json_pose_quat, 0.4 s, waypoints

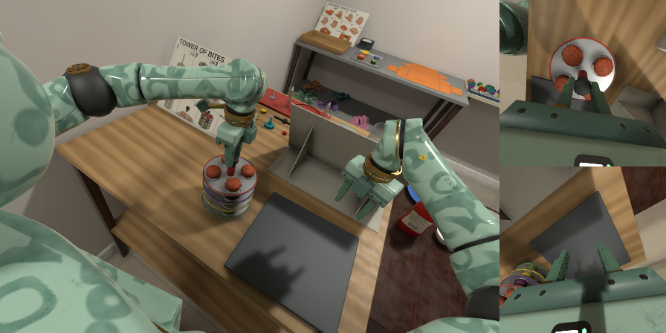R 525 -376 176, 0 0 -100, -51 -86 0, 52. L 526 -56 187, 0 0 -100, 99 -11 0, 30. Base. Camera 98 -188 605, 70 13 -70, 34 -93 16
{"right": {"position": [0.525, -0.376, 0.176], "rotation": [0.001, -0.965, 0.263, 0.000], "gripper": 0.052}, "left": {"position": [0.526, -0.056, 0.187], "rotation": [0.001, -0.746, -0.666, -0.001], "gripper": 0.030}, "base": [0.000, 0.000, 0.000]}

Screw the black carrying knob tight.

{"left": {"position": [0.526, -0.057, 0.186], "rotation": [0.000, -0.955, -0.296, -0.002], "gripper": 0.018}}
